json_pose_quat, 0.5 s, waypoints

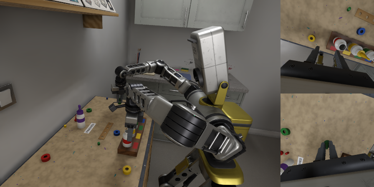R 505 -283 992, 6 -16 -99, -93 -38 0, 13. L 399 101 1025, 5 -1 -100, -3 -100 1, 51. Base. Camera 362 685 1481, 1 -91 -40, -100 -4 6
{"right": {"position": [0.505, -0.283, 0.992], "rotation": [0.048, 0.827, -0.556, 0.071], "gripper": 0.013}, "left": {"position": [0.399, 0.101, 1.025], "rotation": [0.004, 1.000, -0.013, 0.026], "gripper": 0.051}, "base": [0.000, 0.000, 0.000]}

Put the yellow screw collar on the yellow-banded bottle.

{"right": {"position": [0.441, -0.185, 1.022], "rotation": [0.056, 0.755, -0.650, 0.064], "gripper": 0.009}, "left": {"position": [0.402, 0.175, 0.945], "rotation": [0.000, 1.000, -0.010, 0.005]}, "base": [0.000, 0.000, -0.001]}
